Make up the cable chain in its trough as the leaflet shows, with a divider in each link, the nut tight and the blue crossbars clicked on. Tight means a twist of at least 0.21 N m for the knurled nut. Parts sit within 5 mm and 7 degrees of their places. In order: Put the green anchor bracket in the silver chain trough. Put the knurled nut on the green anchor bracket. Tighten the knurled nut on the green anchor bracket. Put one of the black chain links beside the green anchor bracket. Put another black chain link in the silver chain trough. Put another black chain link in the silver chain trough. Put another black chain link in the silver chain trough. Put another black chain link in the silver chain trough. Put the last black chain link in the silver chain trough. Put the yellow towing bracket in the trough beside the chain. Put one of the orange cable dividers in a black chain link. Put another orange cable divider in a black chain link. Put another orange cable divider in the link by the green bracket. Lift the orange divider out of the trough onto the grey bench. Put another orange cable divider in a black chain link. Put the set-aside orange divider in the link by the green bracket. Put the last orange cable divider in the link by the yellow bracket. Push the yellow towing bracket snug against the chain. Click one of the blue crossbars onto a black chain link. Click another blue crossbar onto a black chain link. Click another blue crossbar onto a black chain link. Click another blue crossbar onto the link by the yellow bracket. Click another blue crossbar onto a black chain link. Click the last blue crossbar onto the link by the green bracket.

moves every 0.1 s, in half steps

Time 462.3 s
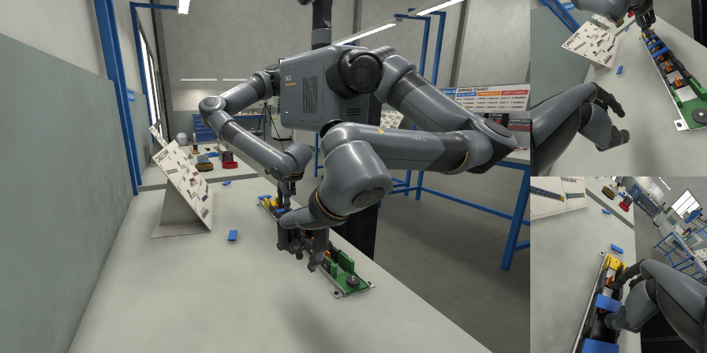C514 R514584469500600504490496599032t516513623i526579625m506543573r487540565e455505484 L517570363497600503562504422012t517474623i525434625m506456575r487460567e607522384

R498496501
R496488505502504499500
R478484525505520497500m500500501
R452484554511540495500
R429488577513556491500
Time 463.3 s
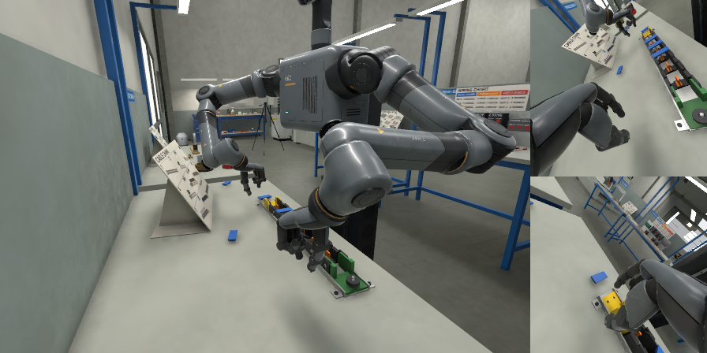C514 R485579503518598509569481569032t516513623i527580625m506544575r487541566e441491541 L517570363497600503562504422012t517474623i525434625m506456575r487460567e607522384

R420498600505568497500
R424496602504566499500
R427496603504564502500
R433498604504562502500
R436498606503558505500
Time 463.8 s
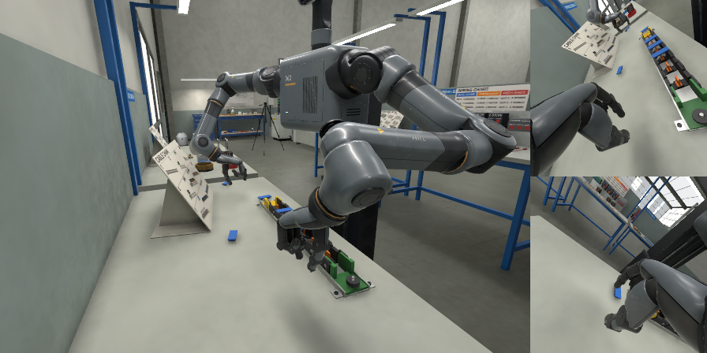C514 R465579531520598500597480515032t516513623i527580625m506544575r487541566e456476573 L517570363497600503562504422012t517474623i525434625m506456575r487460567e607522384

R440498608503556508500
R446500609504554509500
R450504611505552511500
R455508612506550513500
R461512613506546513500
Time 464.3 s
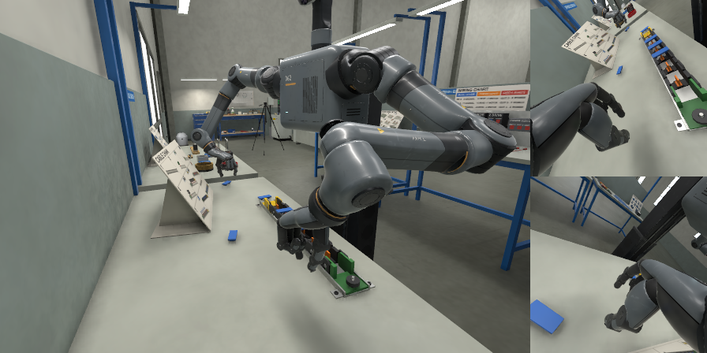C514 R451579563509600497593491465032t516513623i527580625m506544575r487541566e469467583 L517570363497600503562504422012t517474623i525434625m506456575r487460567e607522384

R466518610507542514500
R472526601509536513500
R483526574507526510500
R493522536503512505500
R498512511502504503500
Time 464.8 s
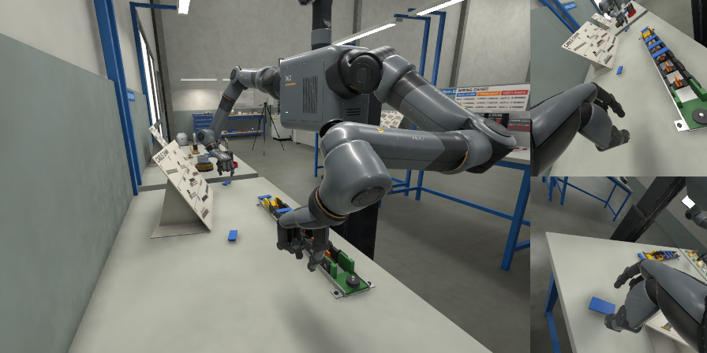C514 R445585583500600501582501443032t516513623i527580625m506544575r487541566e471468585 L517570363497600503562504422012t517474623i525434625m506456575r487460567e607522384

R500504500
hold
hold
R500504500t500501500i500499500
R498522501t500505500i499495500
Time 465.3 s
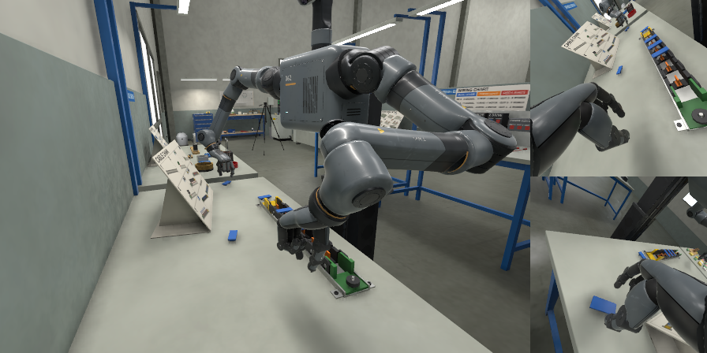C514 R445585583499600502582502443032t516513623i527579625m506544575r487541566e471468585 L517570363497600503562504422012t517474623i525434625m506456575r487460567e607522384

R498538501497500499500e480524489
R502542499t500505500i499495500
R499538498t500504500i499495500
R501526502t500503500i499495500
R500514500t500503500i499495500
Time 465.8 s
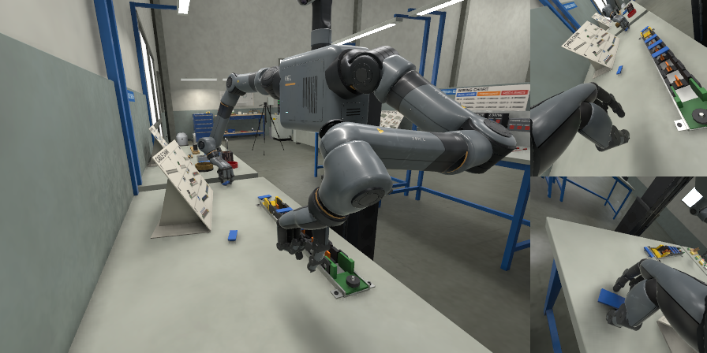C514 R445595583500600501582501443022t517519623i526571625m506544575r487541566e467475582 L517570363497600503562504422012t517474623i525434625m506456575r487460567e607522384

Rt500504500i499495500
R502500499t500504500i499495500
Rt500504500i499495500
Rt500504500i499494500
Rt500504500i499494500
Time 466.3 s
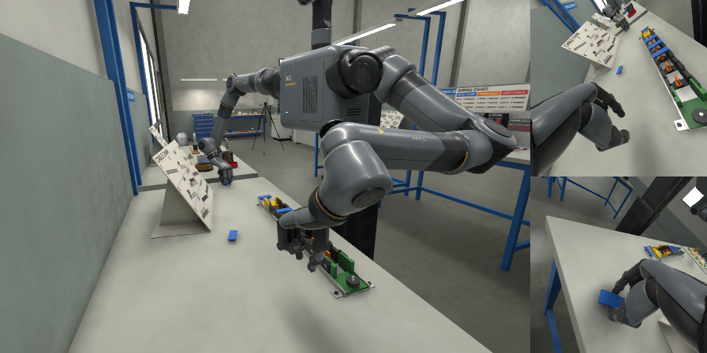C514 R445596583499600501582501443012t516525624i525563625m506544575r487541566e467476582 L517570363497600503562504422012t517474623i525434625m506456575r487460567e607522384

Rt501500500i500498500
R500496500t501506498i499493497m500500499r500500499
R500482500t502514497i499487495m500500497r500500497
R500462493501498497500t502519495i499483493
R505442468499492491500m500500497r500500497
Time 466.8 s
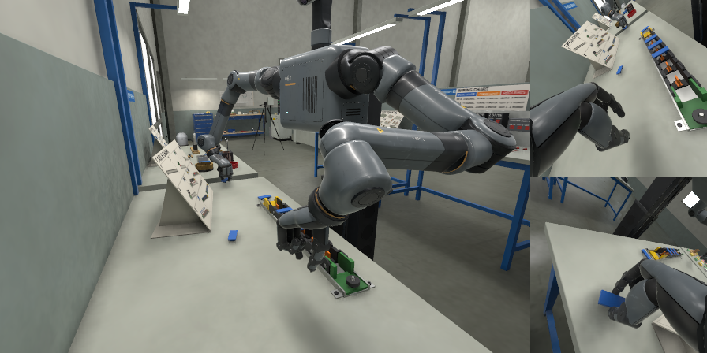C514 R445590582501600501583500444010t515526623i525561625m506544572r487541564e468473583 L517570363497600503562504422012t517474623i525434625m506456575r487460567e607522384

R515432439496484483500t503518495i499483493m500500497r500500497
R527442412494472480500m500500497
R536460393491460477500m500500497r500500497
R545476385490450478500
R552490385490442482500m500500497r500501497
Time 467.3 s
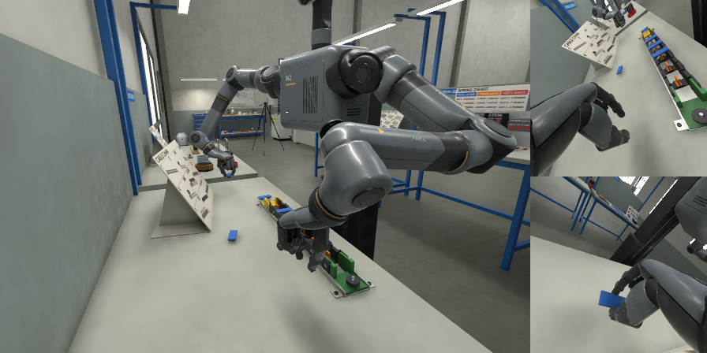C514 R454579557518598497594482471009t515527623i525561624m506544568r487541560e467468582 L517570363497600503562504422012t517474623i525434625m506456575r487460567e607522384

R561498386492434484500
R567504389492428488500t505518495m500500497r500501498e444536453
R574506392493422493500e438542438
R578508394494418495500e432554418
R583508398496416498500m500501499r500501499e432560399
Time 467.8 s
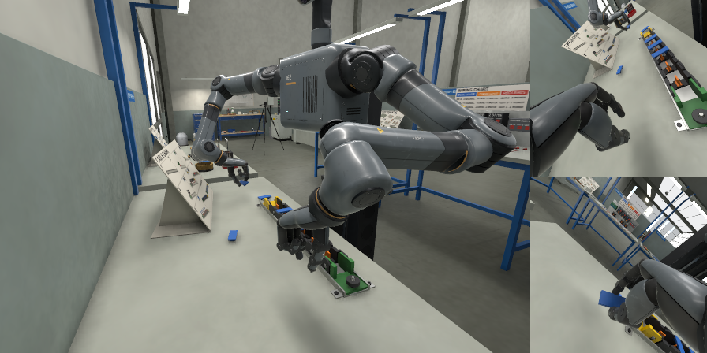C514 R476580524527596509583472548009t515527623i525561624m506544564r487542557e452480567 L517570363497600503562504422012t517474623i525434625m506456575r487460567e607521384

R585504401498416504500
R586502406498416508500
R588498409501418512500
R589496411501422516500
R585496416499426520500
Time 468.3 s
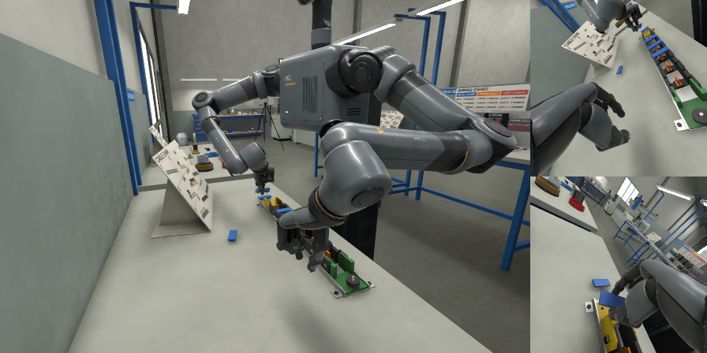C514 R498580499503597523527477594010t515527623i525561624m506545564r486543556e441499523 L517570363497600503562504422012t517474623i525434625m506456575r487460567e607522384

R581500421497432521500e555542303
R572506432497440524500e577518315
R547516459497462517500e566512383
R519524485499486506500
R502520499
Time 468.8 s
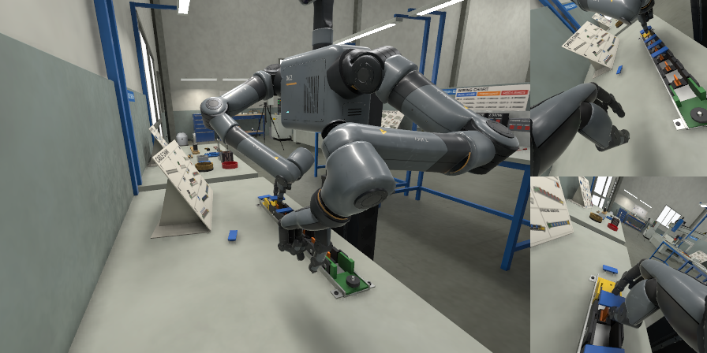C514 R509584487480596520494479598010t515527623i525561624m506545564r486543556e455506485 L517570363497600503562504422012t517474623i525434625m506456575r487460567e607522384

R498508504
R501500502499500498500
hold
hold
R500500500
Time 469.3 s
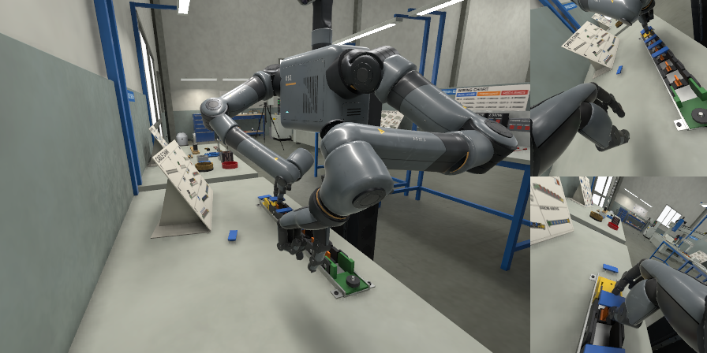C514 R509585487481596519494479598010t515527623i525561624m506545564r486543556e456506485 L517570363497600503562504422012t517474623i525434625m506456575r487460567e607522384

R497502499
R496502498502504503500
R498504497503506505500
R501506497
R502508499t506518495
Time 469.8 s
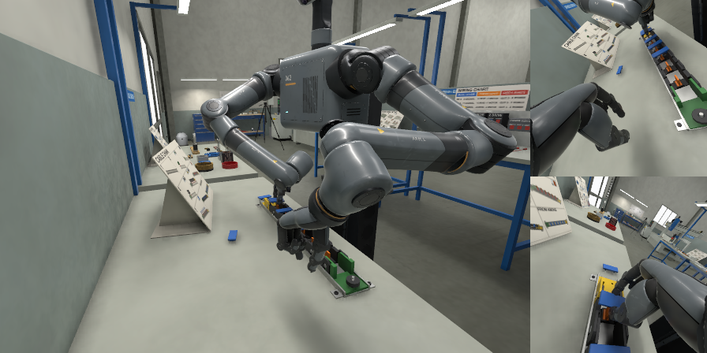C514 R509586486479596521497478597010t515527623i525561624m506545564r486543556e456507485 L517570363497600503562504422012t517474623i525434625m506456575r487460567e607522384

R500508500
R498506501500502500500
R498504501
R500504500
R502504499
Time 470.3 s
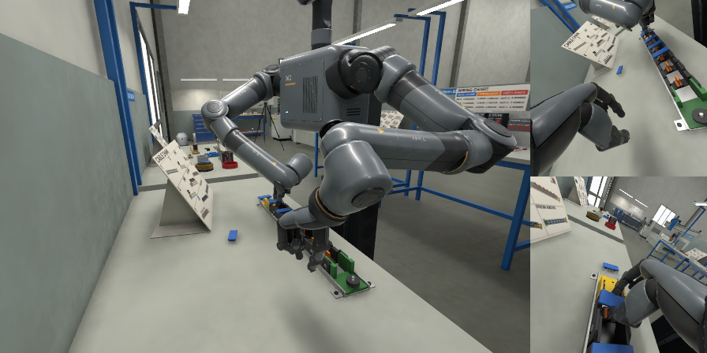C514 R509587486480596521498478597010t517526623i525561624m506545564r486543556e457508485 L517570363497600503562504422012t517474623i525434625m506456575r487460567e607522384

R500504500
R500500500
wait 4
Rt503518495
R501500502
R506498501
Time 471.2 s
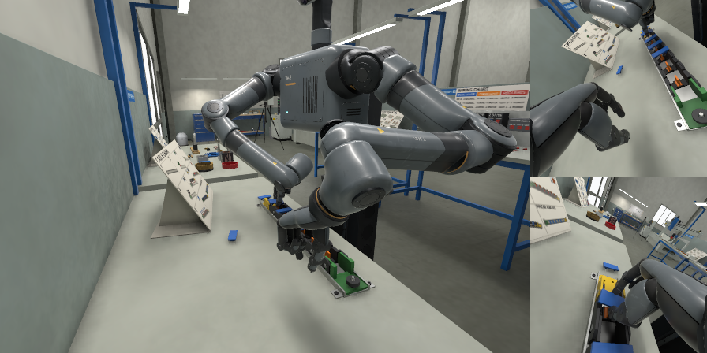C514 R509587486480596521498478597010t517526623i525561625m506545564r486543556e457508485 L517570363497600503562504422012t517474623i525434625m506456575r487460567e607522384

R507498500502498496500
R502498499503500491500
R497500499505502487500
R494504499506502484500
R495504496506502484500
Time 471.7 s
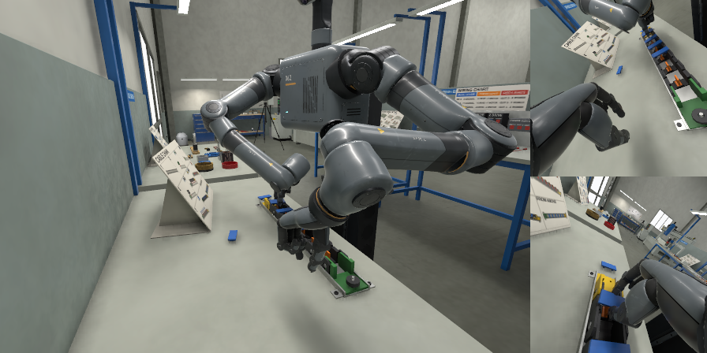C514 R510587486487596524496475597010t517527623i525561625m506545564r486543556e455508487 L517570363497600503562504422012t517474623i525434625m506456575r487460567e607522384

R497502495
R498500494498500497500
R499502498485500496500
R497502502474500491500
R496502505472500490500
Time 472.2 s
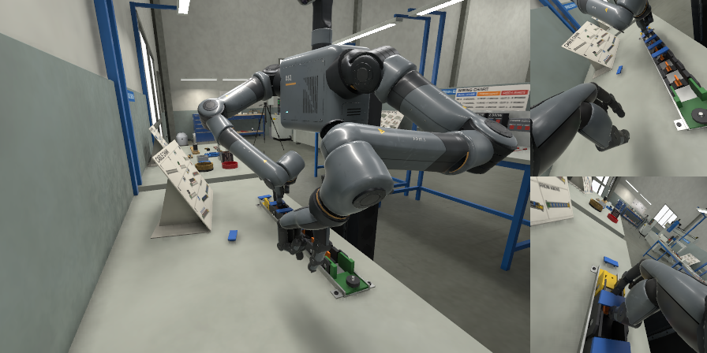C514 R509588485496599516495484599010t516527623i525561625m506545564r486543556e452506491 L517570363497600503562504422012t517474623i525434625m506456575r487460567e607522384

R495502506476500492500
R496504505
R498504504
R498506501500500500500
R498506501
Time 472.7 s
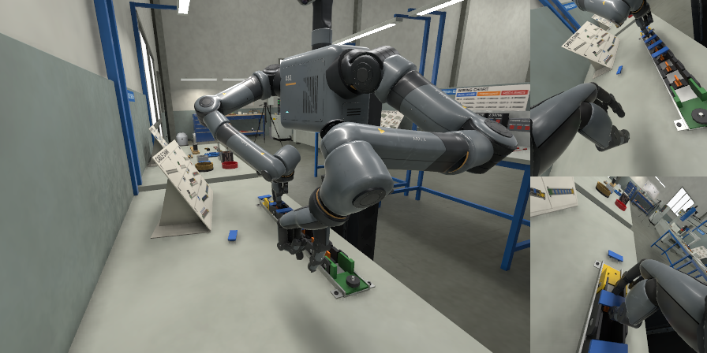C514 R509589486500600505494495600010t516527623i525561624m506545564r486543556e449504495 L517570363497600503562504422012t517474623i525434625m506456575r487460567e607522384

R498508501
R498508501
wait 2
Rt503512497i499489496
Rt501503499i500497499
R496504501t500499500i500501500
R496500501t500499500i500501500
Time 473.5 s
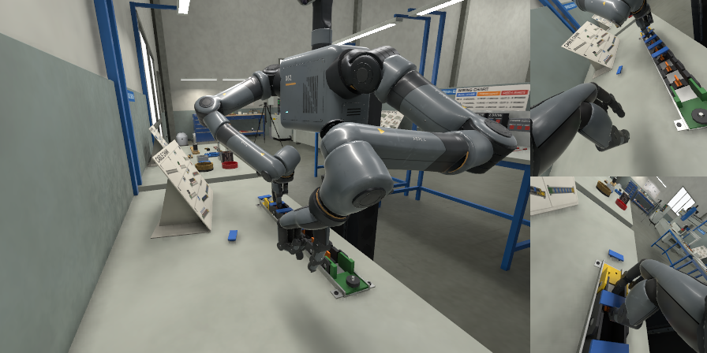C514 R509590486500600505494495600012t515525623i525562625m506545564r486543556e449504495 L517570363497600503562504422012t517474623i525434625m506456575r487460567e607522384

R498482501t500499500i500502500
R500466500t501498500i500502500
R501476502t501494500i501509500m500499503r500499502
R501492502t501489500i501514500m500500506r500498506
Rt501490500i501514500m500500506r500497507
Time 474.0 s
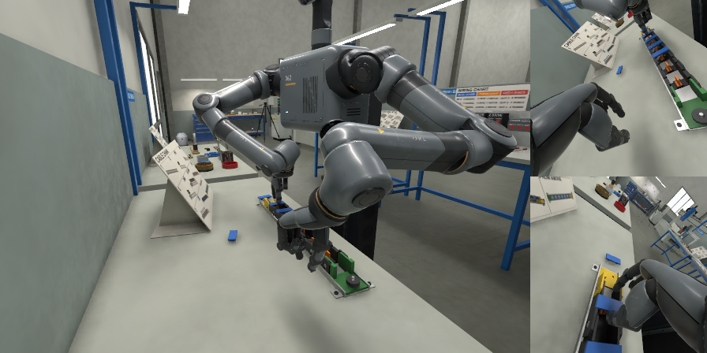C514 R509585486500600505494495600026t516517623i526574625m506544568r487541560e448501495 L517570363497600503562504422012t517474623i525434625m506456575r487460567e607522384

Rm500500506r500499506
Rm500499505r500500504
R498494501t500506500i499495500m500500504r500500503
R499480503502500499500i499496500
R494474516505502497500i499495500m500500501
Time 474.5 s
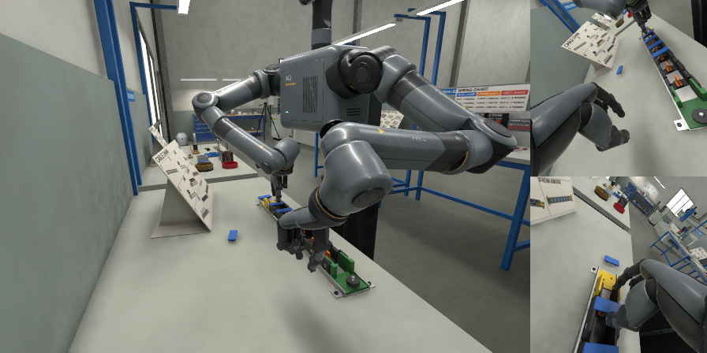C514 R509582487501600506495494600025t517518623i526575625m506544574r487540566e447500496 L517570363497600503562504422012t517474623i525434625m506456575r487460567e607522384

R480480538509504496500i500498500
R461492563510502493500t501507499i500493499m500500498r500500499
R444506584508498490500t500498500i500501500m500500501r500500501
R440512601502494492500t500505500i499494499m500500499r500500499
R452506615495486496500t500498501i500502501m500500501r500500501
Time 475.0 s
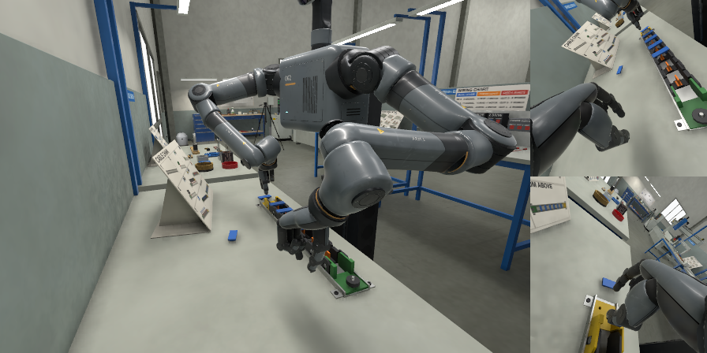C514 R496581509507599510492490599019t517522623i526570624m506544574r487540566e440492514 L517570363497600503562504422012t517474623i525434625m506456575r487460567e607522384

R478506609489480502500
R505514593487480509500
R519518567490484510500
R515520533495492506500
R507516510
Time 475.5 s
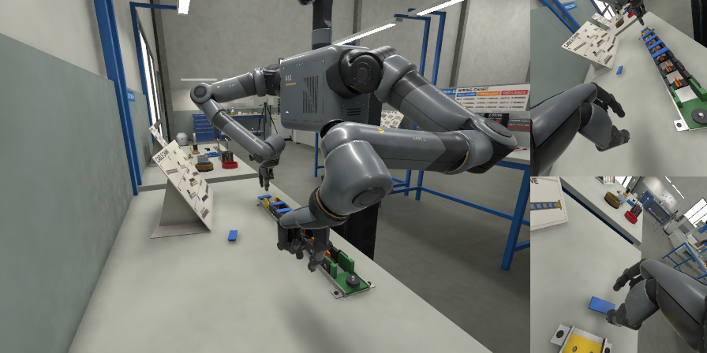C514 R498585527501600502479499598022t517520624i526573625m506544575r487540567e439491525 L517570363497600503562504422012t517474623i525434625m506456575r487460567e607522384

R501508502
R500502500500500500500
hold
hold
R499520498
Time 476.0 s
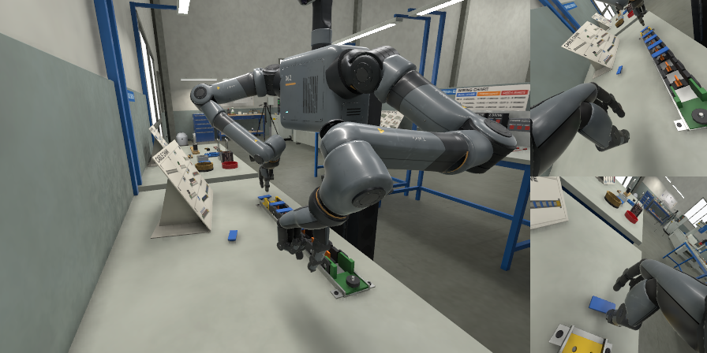C514 R498587527501600502479498598022t517520624i526573625m506544575r487540567e439492524 L517570363497600503562504422012t517474623i525434625m506456575r487460567e607522384

R498538497
R498542497
R501536497
R502524499
R501512502
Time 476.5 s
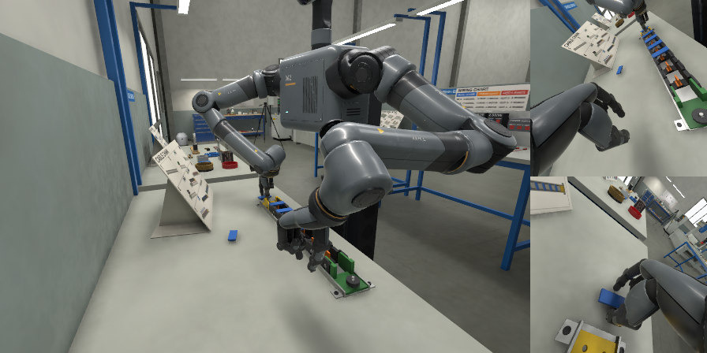C514 R498596527501600502479498598022t517520624i526573625m506544575r487540567e441498523 L517570363497600503562504422012t517474623i525434625m506456575r487460567e607522384

R500504500
hold
R500500500
hold
Rt500503500i500497500
R499500503t500505500i500494500
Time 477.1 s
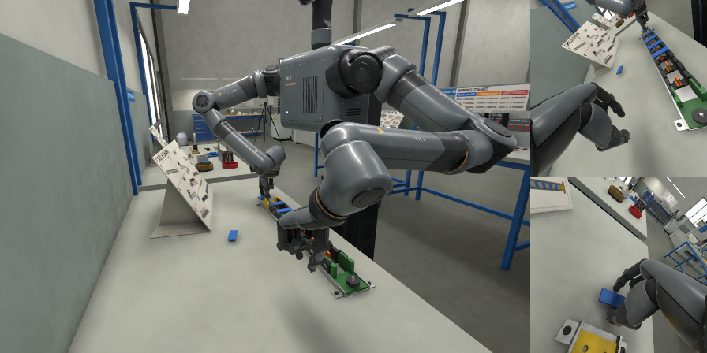C514 R498596527501600502479498598020t517521624i526571625m506544575r487540567e441499523 L517570363497600503562504422012t517474623i525434625m506456575r487460567e607522384

R498498504t500505500
Rt500505500i500494500
Rt500504500i500494500
Rt500504500i500494500
Rt500500499i500498500
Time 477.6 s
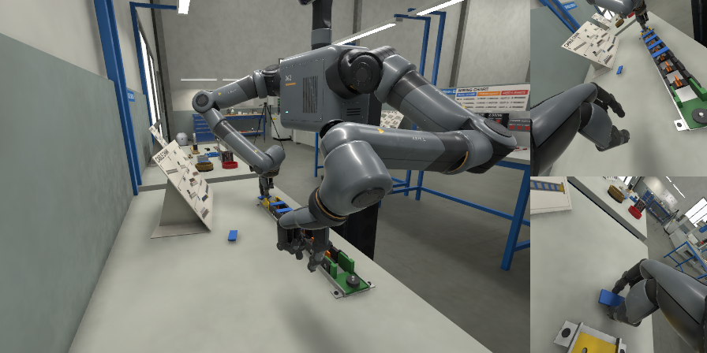C514 R497596527501600502479498598011t517526624i525564626m506544575r487540567e441498523 L517570363497600503562504422012t517474623i525434625m506456575r487460567e607522384

Rt500507498i499492497m500500499r500500499
Rt501514496i499486494m500500497r500500497
R500498500t502519495i499483493
R500480500500502500500m500500497r500500497
R499458496502508499500t504518495m500500497r500500497
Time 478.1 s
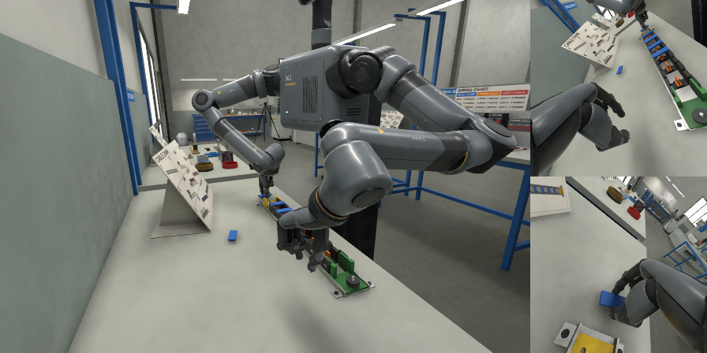C514 R497593527501600502480498598009t515528623i525562624m506544571r487540563e440497523 L517570363497600503562504422012t517474623i525434625m506456575r487460567e607522384

R500438483509528489500m500500497r500500497
R504426466513552477500t505518495m500500497r500500497
R505434453513566469500
R506450445511574466500m500500497r500501497
R507464442505578468500
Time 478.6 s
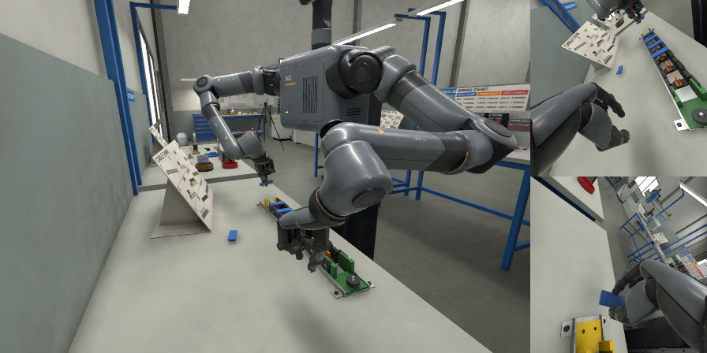C514 R500576515527596504534487593009t515528623i525562624m506544567r487541559e439482539 L517570363497600503562504422012t517474623i525434625m506456575r487460567e607522384

R510474440499578470500m500500497r500501498
R511482437494580470500
R513488433489582473500t505518495m500501498r500501499
R516492431485582478500
R518496427483582482500
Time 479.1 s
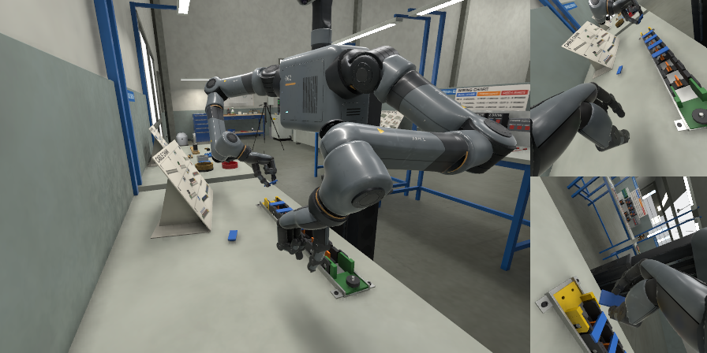C514 R503572495539587470586478547010t516527623i525562624m506545564r487542557e446482558 L517570363497600503562504422012t517474623i525434625m506456575r487460567e607522384

R519500422482584488500
R522504418484584494500e533514548
R524508411487586499500
R525510408489584502500
R525512408493580504500
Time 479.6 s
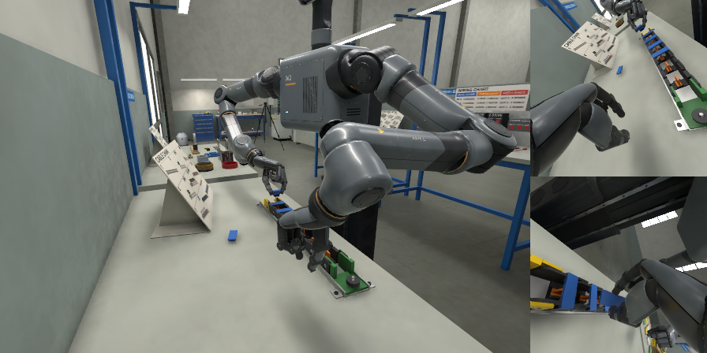C514 R507574470504582443595479475010t516527623i525562624m506545564r487542557e454490568 L517570363497600503562504422012t517474623i525434625m506456575r487460567e607522384

R524512411499576506500
R524510414504570507500
R525510415509564503500
R527512412516562502500
R529514408522562497500
